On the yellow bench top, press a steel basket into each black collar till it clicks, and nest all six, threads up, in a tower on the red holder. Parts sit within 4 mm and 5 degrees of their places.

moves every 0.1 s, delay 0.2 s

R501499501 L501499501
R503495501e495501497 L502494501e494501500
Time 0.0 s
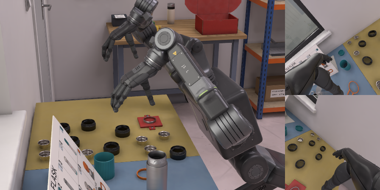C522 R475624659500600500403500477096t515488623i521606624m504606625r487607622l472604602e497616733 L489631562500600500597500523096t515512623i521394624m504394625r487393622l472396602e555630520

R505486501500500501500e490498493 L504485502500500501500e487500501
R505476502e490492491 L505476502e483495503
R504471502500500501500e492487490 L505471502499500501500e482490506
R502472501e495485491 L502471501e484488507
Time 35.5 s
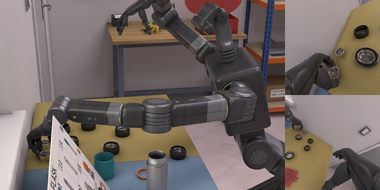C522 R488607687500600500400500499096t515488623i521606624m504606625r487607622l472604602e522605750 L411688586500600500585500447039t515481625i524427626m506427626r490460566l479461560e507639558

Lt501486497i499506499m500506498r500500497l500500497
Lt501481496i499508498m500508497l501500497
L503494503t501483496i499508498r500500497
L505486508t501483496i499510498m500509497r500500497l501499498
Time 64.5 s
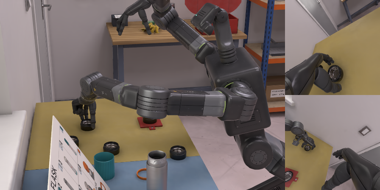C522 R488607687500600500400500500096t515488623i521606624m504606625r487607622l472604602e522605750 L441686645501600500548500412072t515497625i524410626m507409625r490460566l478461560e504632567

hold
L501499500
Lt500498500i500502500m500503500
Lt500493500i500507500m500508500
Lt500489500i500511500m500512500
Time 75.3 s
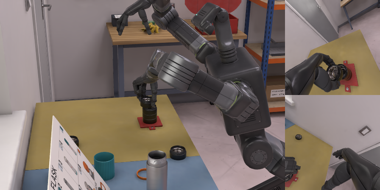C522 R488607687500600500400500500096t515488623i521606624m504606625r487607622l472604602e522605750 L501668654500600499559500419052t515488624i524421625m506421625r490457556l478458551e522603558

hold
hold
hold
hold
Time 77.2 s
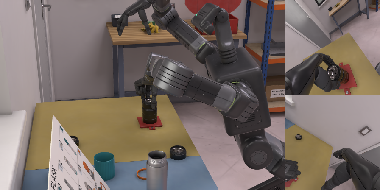C522 R488607687500600500400500500096t515488623i521606624m504606625r487607622l472604602e522605750 L502670656500600500538500407052t515488624i524421625m506421625r490457556l478458551e519608557

L501502500t501488499i499506499m500506499
L501503501t499500500i500501500m500501500
L501503500t500501500i500499500m500499500
L501501500t500501500i500498500m500498500
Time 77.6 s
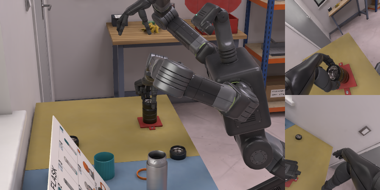C522 R488607687500600500400500499096t515488623i521606624m504606625r487607622l472604602e522605750 L502671656500600500538500407052t516488624i524421625m506421625r490457556l478458551e519608557

Lt500501500i500497500m500497500
L501497500t500502500i500497500m500497500
L502489499500501500500t500507500i500492500m500491500r500502504l501502502
L502480497i500492500r500501503l500501503
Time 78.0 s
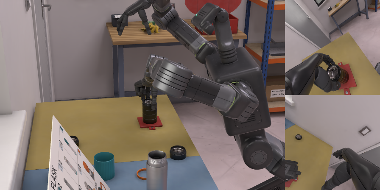C522 R488607687500600500400500499096t515488623i521606624m504606625r487607622l472604602e522605750 L502672656500600500538500407058t515491624i524418625m506418625r490457556l478458551e518609557

L503473492500502501500t500504500r500502507l501502506
L506471487500503500500l500501504
L508477479500504500500r500500504
L510487471500505500500r500500502l500500502e517509473
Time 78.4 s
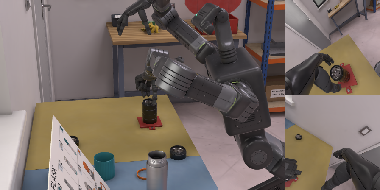C522 R488607687500600500400500499096t515488623i521606624m504606625r487607622l472604602e522605750 L503662654500600500535500406071t515497625i524410625m506410625r490459562l479460556e522608553

L513496463500507500500r500500502e521516466
L516499457500509500500e525522462
L518499452500510500500r500500502l500500501e531526460
L520499447499511500500r500501501
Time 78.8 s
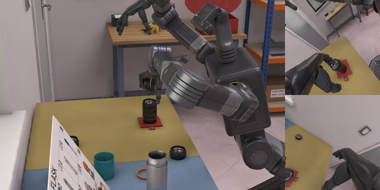C522 R488607687500600500400500499096t515488623i521606624m504606625r487607622l472604602e522605750 L507659642500600500528500404072t515497624i524410625m506410625r490459565l478460558e528611544

L520500446499511499500
L520501446499511499500l501501501
L520508447499511499500
L519516449499511499500
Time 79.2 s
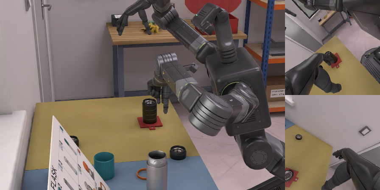C522 R488607687500600500400500499096t515488623i521606624m504606625r487607622l472604602e522605750 L516659617499600500511500401072t515497625i524410625m506410625r490460566l478461559e547627524

L517525454499510499500
L514532460499509500500
L512537468499507500500
L510538475499505499500
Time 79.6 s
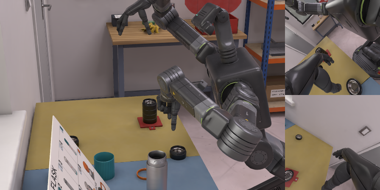C522 R488607687500600500400500499096t515488623i521606624m504606625r487607622l472604602e522605750 L523667599500600500498500400072t515497625i524410625m506410625r490460566l479461560e561638517

L507536484499503499500
L504532491500502500500
L502524496
L501515499
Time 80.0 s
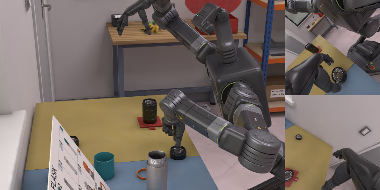C522 R488607687500600500400500500096t515488623i521606624m504606625r487607622l472604602e522605750 L526684590500600500491500400072t515497625i524410625m506410625r490460566l479461560e576646515

L501507500
L501501501
hold
hold
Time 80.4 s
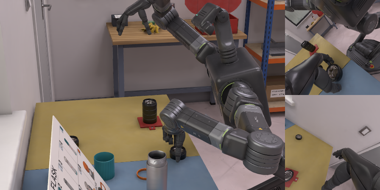C522 R488607687500600500400500500096t515488623i521606624m504606625r487607622l472604602e522605750 L526689589500600500491500400072t515497625i524410625m506410625r490460566l479461560e578647514

hold
hold
hold
L500499502
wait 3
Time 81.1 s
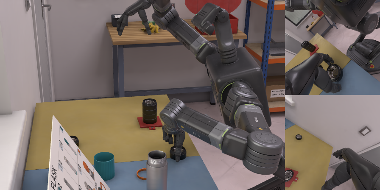C522 R488607687500600500400500499096t515488623i521606624m504606625r487607622l472604602e522605750 L526689589500600500491500400072t515497625i524410625m506410625r490460566l479461560e577647514

Lt500495500i500505500m500506500
Lt500489500i500511500m500511500
Lt500489500i500512500m500512500
Lt500498500i500501500m500501500
Lt500488499i499504500m500505499r500499498l500499499
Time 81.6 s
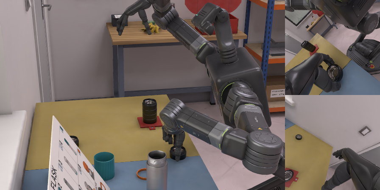C522 R488607687500600500400500499096t515488623i521606624m504606625r487607622l472604602e522605750 L526689589500600500491500400058t515490625i524417625m506418626r490460566l479461560e577647514

Lt501475496i499510499m500510497r500500497l500500497
Lt502469494i499516498m500515496
Lr500500497l501500497
L501494501t502469493i498518497m499518496r500500497
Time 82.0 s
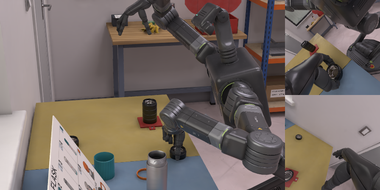C522 R488607687500600500400500499096t515488623i521606624m504606625r487607622l472604602e522605750 L526689589500600500491500400052t515486624i524419626m506419625r490460564l479461558e577647514

L501487502i498518497l501499498
L499476507r500500497l500500498
L496464513499498500500t502470493i499516497m500515496l500500498
L493456521500496500500t502473494i499514498m500513497r500499497l500500498
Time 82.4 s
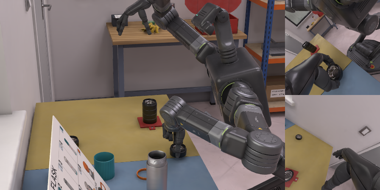C522 R488607687500600500400500500096t515488623i521606624m504606625r487607622l472604602e522605750 L526684590500600500491500400051t515487625i524420625m506421625r490460560l479460555e576646515

Re500500500 L491454529500495500500t502475495i499513498m500512497l500499498e464476506
L489461538500493500500t502477497i499511499m500511498
L485471546500491500500t501479497m500510498r499499498l500499499
L483484552500491500500t501480497i499510499l500499499
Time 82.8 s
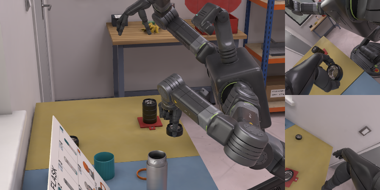C522 R488607687500600500400500500096t515488623i521606624m504606625r487607622l472604602e522605750 L522666601500600500498500400052t515487624i524420625m506420625r491459558l479460552e561637517

L482493554500491500500t501481497r499499499e452469525
L482497555501490500500t501480497r500498499l500499499e455469530
L482499555501490501500t501478497i499511499m500511498e457471534
L482500555501490501500t501476496i499512498e458472541
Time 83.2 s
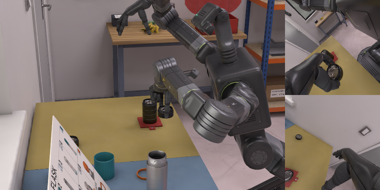C522 R487607687500600500400500500096t515488623i521606624m504606625r487607622l472604602e522605750 L514662623501600499512499401052t515487624i524420625m506420625r490458556l478458551e541624527

L483500553501490501500m500512497e463473544
L484500548501491501500e470477541
L486499542501492501500t502476496e476481538
L489500533501494501500e482486533
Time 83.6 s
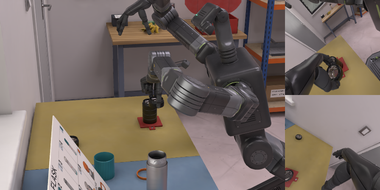C522 R488607687500600500400500500096t515488623i521606624m504606625r487607622l472604602e522605750 L507662642501600499524499403052t515487624i524420625m506421625r490457556l478458551e528615540

L492500524501495501500
L494501515
L497503507
L499502502500499500500
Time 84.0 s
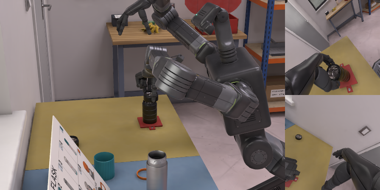C522 R488607687500600500400500499096t515488623i521606624m504606625r487607622l472604602e522605750 L503663656500600500532500405052t515487624i524420625m506421625r490457556l478458551e520608555

L501501500
L501499500
hold
hold
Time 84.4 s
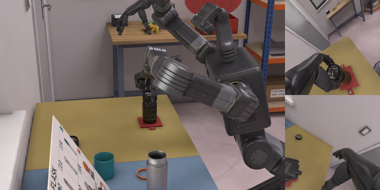C522 R488607687500600500400500499096t515488623i521606624m504606625r487607622l472604602e522605750 L502664657500600500533500406052t515487624i524420625m506421625r490457556l478458551e519608556

hold
hold
L501499499
hold
hold
L501499499
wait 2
L501500499
L500501499
L500501499500502500500
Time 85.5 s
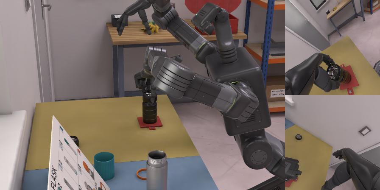C522 R488607687500600500400500500096t515488623i521606624m504606625r487607622l472604602e522605750 L502664656500600500533500406052t515487624i524420625m506421625r490457556l478458551e519608556

L500500499500505500500
L501501500500509500500
L501502500500513500500
L501502500500515500500
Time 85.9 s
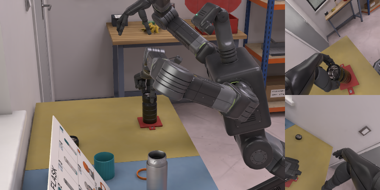C522 R488607687500600500400500500096t515488623i521606624m504606625r487607622l472604602e522605750 L502664656500600500528500404052t515487624i524420625m506421625r490457556l478458551e519610556

L501501500500514500500
Le496506502
L501500500500503500500
hold
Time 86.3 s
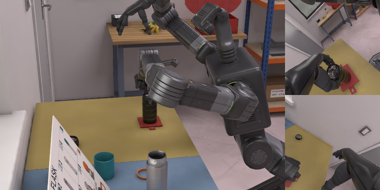C522 R488607687500600500400500500096t515488623i521606624m504606625r487607622l472604602e522605750 L502666656500600500509500400052t515487624i524420625m506421625r490457556l478458551e515616556

hold
L501501499t501481497i499509499m500508498
L502503499t500494500i500503500m500503500
L502503500t500501500i500499500m500499500
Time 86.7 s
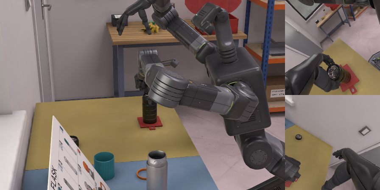C522 R488607687500600500400500500096t515488623i521606624m504606625r487607622l472604602e522605750 L502666656500600500508500400052t515487624i524420625m506421625r490457556l478458551e515616556

L501501500t500501500i500499500m500499500
Lt500501500i500498500m500498500
L500497500t500502500i500498500m500498500
L500491499t500505500i500494500m500494500r500501501l500501501
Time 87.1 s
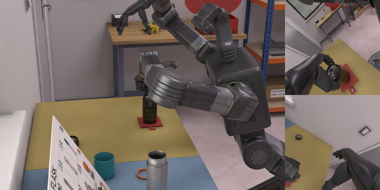C522 R488607687500600500400500500096t515488623i521606624m504606625r487607622l472604602e522605750 L502667656500600500508500400056t515490624i524418625m506419625r490457556l478458551e515617556

L500484499t500508500i500492500m500491500r500501502
L497481497500498500500t500506500r500502506l501502505
L492482494500496500500t500503500m500496500r500501504l501501504
L487489490500494500500l501501506e506496494
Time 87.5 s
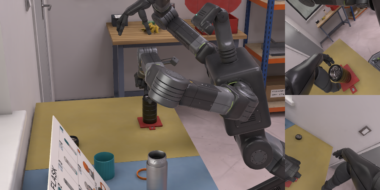C522 R488607687500600500400500499096t515488623i521606624m504606625r487607622l472604602e522605750 L501662656500600500509500400071t515497625i524411625m506411625r490458558l478459552e516615555

L482495487500492500500r500502503e506498493
L477498484500490500500i499500500r500502504l500501504e506500492
L472499481500489501500l500500502
L467499478500486501500r500500502l500500501
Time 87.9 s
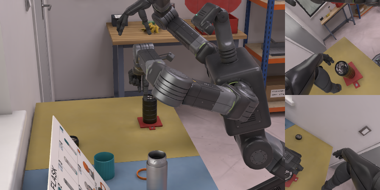C522 R488607687500600500400500500096t515488623i521606624m504606625r487607622l472604602e522605750 L494659651501600500520500402072t515497625i524410625m506410625r490461563l479461558e518614552

L463499475500484500500r500499501
L458499472500482500500r500499501e505501493
L455500470500482500500r500499501e505501493
L453498469500481501500e503502495
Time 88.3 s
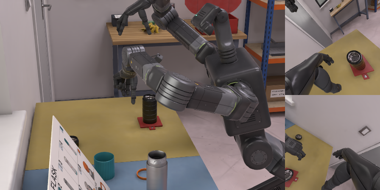C522 R488607687500600500400500499096t515488623i521606624m504606625r487607622l472604602e522605750 L478659641501600500541500409072t515497625i523410625m506410625r490460565l478461559e521616548

L453499469500480501500e499502500
L453499469500480501500e499500501
L454501469499481501500e496501504
L456507471499482500500e493504506
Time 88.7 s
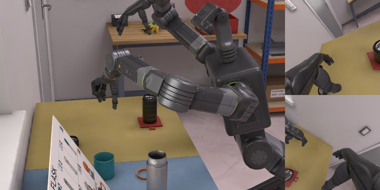C522 R488607687500600500400500500096t515488623i521606624m504606625r487607622l472604602e522605750 L458659627500600500565500424072t515497625i523410625m506410625r490460566l478461559e521616547

L460515474500483500500e493505506
L465524477500485501500
L469532479499487501500
L475535484499489501500
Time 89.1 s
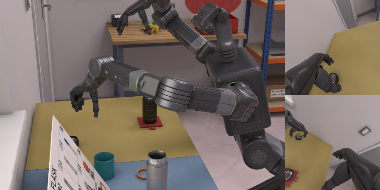C522 R488607687500600500400500500096t515488623i521606624m504606625r487607622l472604602e522605750 L443664617501600500580500440072t515497625i523410625m506410625r490460566l478461559e519617549

L480538487500491501500
L485536490500493501500
L490532493500495501500e493512504
L494524496
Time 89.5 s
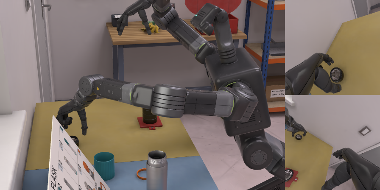C522 R488607687500600500400500499096t515488623i521606624m504606625r487607622l472604602e522605750 L432681610500600500588500453072t515497625i523410625m506410625r490460566l478461559e515625550

L498515499
L501507500
L501502500
hold
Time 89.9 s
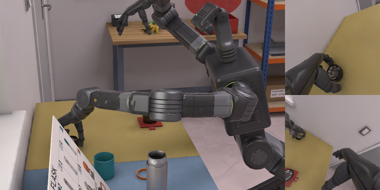C522 R488607687500600500400500499096t515488623i521606624m504606625r487607622l472604602e522605750 L430689609500600500589500455072t515497625i523410625m506410625r490460566l478461559e514628551

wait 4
L502498501
hold
hold
hold
